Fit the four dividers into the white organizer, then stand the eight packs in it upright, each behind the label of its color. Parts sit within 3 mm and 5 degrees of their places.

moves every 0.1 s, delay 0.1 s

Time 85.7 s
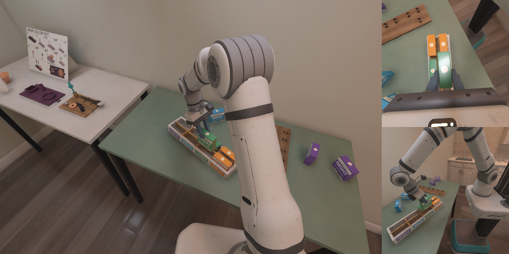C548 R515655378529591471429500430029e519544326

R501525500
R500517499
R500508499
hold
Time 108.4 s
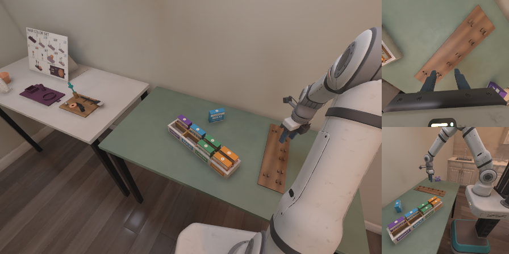C548 R609656372500600501592500538045e574537311

R555503484500506500500
R555503484500506500500
R555504484499506499500
R555504484499505499500
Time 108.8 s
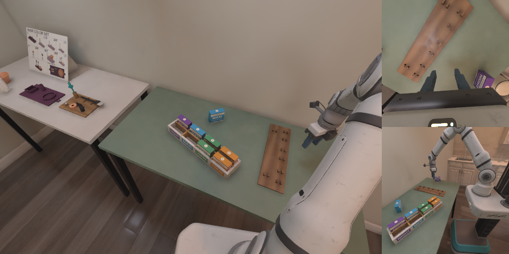C548 R632657365500600501595500531045e586541309

R554506484500505499500
R554507484500506500500
R554509484500506500500
R551512485500505499500
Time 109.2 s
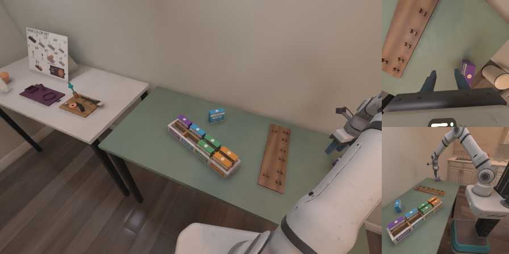C548 R655660358500600500597500523045e599550308

R546515486500505499500
R533516490500504499500
R520515494500503500500
R508509498
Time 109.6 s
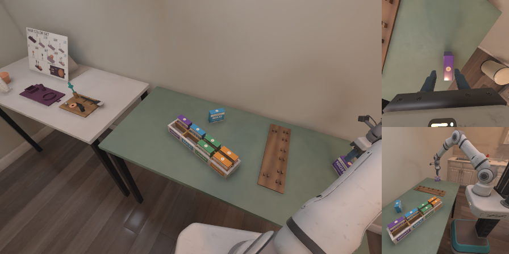C548 R671666352500600500599500517045e608558307

R502503500
R499500500
hold
hold
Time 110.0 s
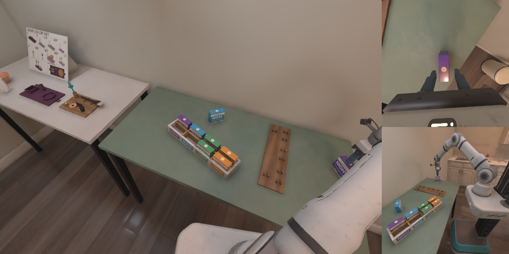C548 R672668352500600500599500516045e609559307

R498502500500504499500
R496505500501507499500
R496508500501506500500
R499511500
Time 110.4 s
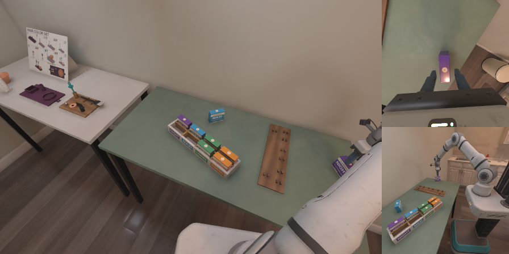C548 R671669352501600501600499510045e608559307

R500515500
R500517500500500500490
R500513500
R500508500
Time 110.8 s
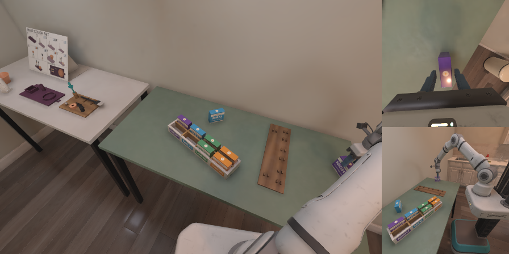C548 R671675352500600501600500508041e610562308

R500504500
hold
hold
R500500499500500500493
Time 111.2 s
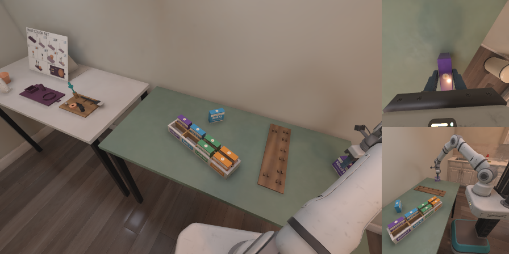C548 R671677352501600501600499509035e610563309

hold
hold
R500500500
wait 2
R497487501500499500500
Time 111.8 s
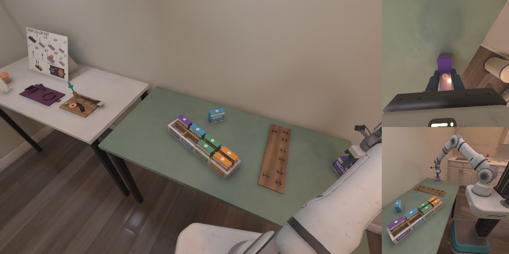C548 R671677352500600501600499509029e610563308

R491475503500498500500
R478466507500496499500
R465466511500495499500
R455470514500494500500
